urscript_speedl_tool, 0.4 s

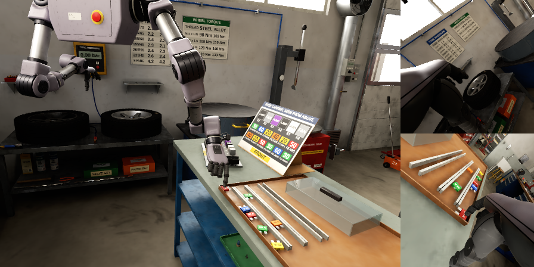R 97 476 940, -10 99 -4, 35 0 -94, 58, tips 15 -4 124, 25 95 126, 5 43 74, -11 40 66, -27 38 59. L -627 198 1536, 0 88 48, -24 46 -85, 96, tips 15 12 123, 26 -105 124, 5 -106 125, -16 -106 122, -40 -102 103. Base. Camera 508, 2 29 96, 100 -5 0

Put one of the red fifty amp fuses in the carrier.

speedl(in_tool([0.047, -0.002, 0.003, 0.00, 0.00, 0.00]), a=5) # right
rq_move(99) # right
set_thumb([0.000, 0.000, 0.000]) # right
set_index([-0.001, 0.002, -0.002]) # right
set_middle([0.000, 0.000, 0.000]) # right
set_ring([0.000, 0.000, 0.000]) # right
set_little([0.000, 0.000, 0.000]) # right
speedl(in_tool([0.000, 0.000, 0.000, 0.00, 0.00, 0.00]), a=5) # left
rq_move(0) # left
set_thumb([0.000, 0.000, 0.000]) # left
set_index([0.000, 0.000, 0.000]) # left
set_middle([0.000, 0.000, 0.000]) # left
set_ring([0.000, 0.000, 0.000]) # left
set_little([0.000, 0.000, 0.000]) # left
set_base([0.000, 0.000, 0.000])
